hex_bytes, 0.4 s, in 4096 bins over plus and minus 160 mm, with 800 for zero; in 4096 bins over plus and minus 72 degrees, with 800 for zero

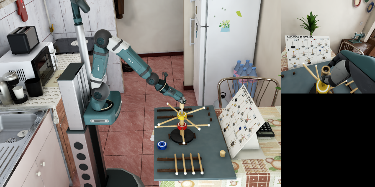R 175 910 1461, 37 85 37, 70 1 -71, 12, tips 15 28 124, 15 65 125, 7 44 63. Base. Camera 1192, -4 50 87, 100 8 0

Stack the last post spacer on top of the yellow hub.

6F18039AA800800800FFF800800800800800800800800800800800800
